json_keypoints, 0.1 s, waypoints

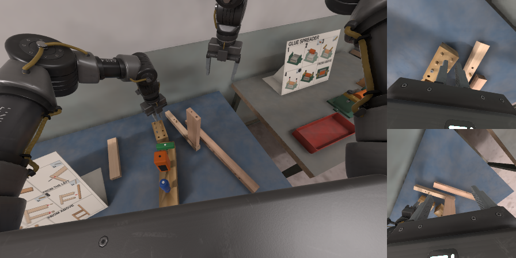R 605 -187 318, 0 -1 -100, -43 -90 1, 92. L 592 111 98, 0 0 -100, 56 -83 0, 18. Base. Camera 121 -9 658, 55 -8 -83, -14 -99 0
{"right": {"points": [604.8, -186.3, 438.3, 629.1, -136.9, 317.9, 580.5, -237.5, 318.6]}, "left": {"points": [591.9, 110.3, 218.0, 602.3, 94.8, 98.0, 581.0, 126.3, 98.1]}, "base": [0.0, 0.0, 0.000]}

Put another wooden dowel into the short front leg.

{"right": {"points": [604.6, -186.7, 438.1, 629.0, -137.2, 317.8, 580.4, -237.9, 318.5]}, "left": {"points": [590.7, 111.2, 203.7, 601.3, 95.6, 83.7, 580.1, 127.1, 83.7]}}
